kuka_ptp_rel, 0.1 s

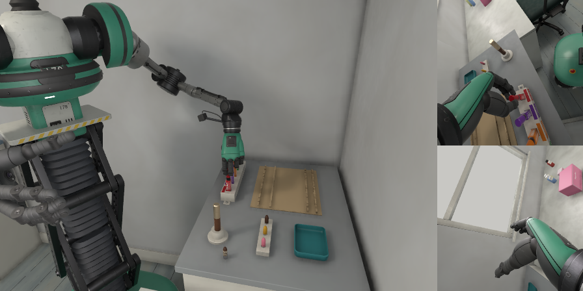R joints 0 0 4 121 36 -40 80, 536 -148 435, 59 79 17, 79 -53 -31, 96, tips 15 -12 123, 21 106 124, 4 106 125, -13 107 122, -28 104 102. L joints -15 50 5 100 65 -70 -49, 335 402 115, -18 21 -96, -63 73 28, 8, tips 20 -36 124, 23 -61 126, 6 -57 125, -10 -42 56, -22 -42 51. Torso joints 446. Base. Camera 931 -231 610, -65 64 -42, 71 70 -4

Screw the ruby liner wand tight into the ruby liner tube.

L: PTP_REL {A1 0.07, A2 -0.02, A3 -0.02, A4 -0.02, A5 -0.01, A6 -0.08, A7 0.30}
L: GRIP(0.0)
L: SET_thumb({thumb_x 2.2, thumb_y 4.0, thumb_z 1.5})
L: SET_index({index_x 0.6, index_y -3.0, index_z 0.7})
L: SET_middle({middle_x -0.3, middle_y -1.6, middle_z 0.7})
